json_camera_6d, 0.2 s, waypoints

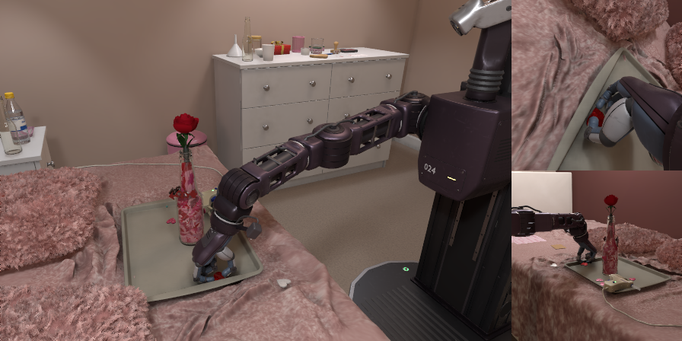R -75 222 741, 23 85 47, -92 34 -17, 8, tips 14 24 90, 15 53 91, 5 37 56, -8 35 50, -18 34 45. Camera 514, 1 -91 -42
{"arm": {"position": [-0.075, 0.222, 0.741], "rotation": [0.309, 0.395, -0.865, -0.923, 0.342, -0.173], "gripper": 0.008, "thumb": [0.014, 0.024, 0.090], "index": [0.015, 0.053, 0.091], "middle": [0.005, 0.037, 0.056], "ring": [-0.008, 0.035, 0.050], "little": [-0.018, 0.034, 0.045]}}

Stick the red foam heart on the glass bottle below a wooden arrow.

{"arm": {"position": [-0.075, 0.222, 0.741], "rotation": [0.310, 0.401, -0.862, -0.926, 0.333, -0.178], "gripper": 0.006, "thumb": [0.014, 0.026, 0.090], "index": [0.015, 0.051, 0.090], "middle": [0.005, 0.037, 0.055], "ring": [-0.008, 0.035, 0.050], "little": [-0.018, 0.034, 0.046]}}
